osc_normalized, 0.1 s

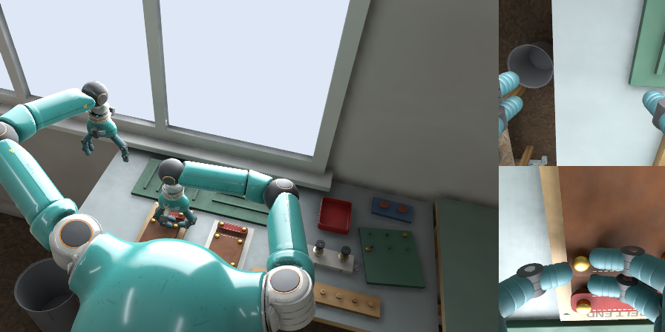R 388 130 36, 0 0 -100, -1 100 0, 12, tips 0 -16 130, 12 14 131, -12 12 130. L 527 405 130, 0 1 -100, -1 -100 -1, 106, tips 0 62 145, 12 -61 147, -12 -61 147. Base. Camera -392 -209 1158, 69 12 -71, 23 -97 7

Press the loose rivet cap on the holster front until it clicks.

[0.000, 0.000, 0.000, 0.000, 0.000, 0.000, 0.79, 0.000, 0.000, 0.000, 0.000, 0.000, 0.000, 0.000, 0.000, 0.000, 0.000, 0.000, 0.000, 0.000, 0.000, 0.000, -0.68, 0.000, 0.000, 0.000, 0.000, 0.000, 0.000, 0.000, 0.000, 0.000, 0.000, 0.000, 0.000]
